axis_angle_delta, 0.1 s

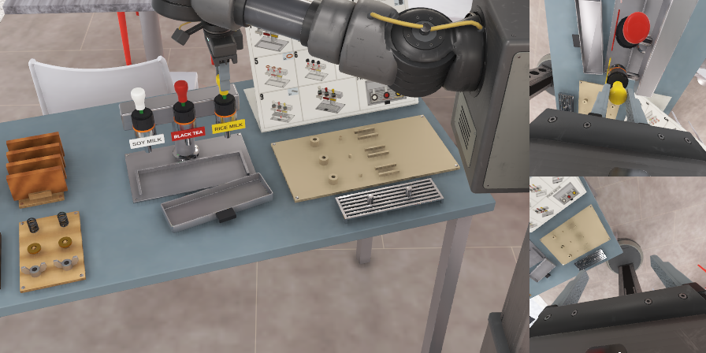R 456 -7 448, 0 0 -100, 0 -100 0, 110. L 443 581 247, 0 0 -100, 97 25 0, 27. Base. Camera -840 465 1131, 74 2 -67, 0 -100 -3

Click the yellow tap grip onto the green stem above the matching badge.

right position: 0.0 0.0 0.0
left position: -0.1 0.0 -0.9; rotation: 0.58 0.78 0.22 0.1; gripper: 0.1
base: 0.0 0.0 0.0
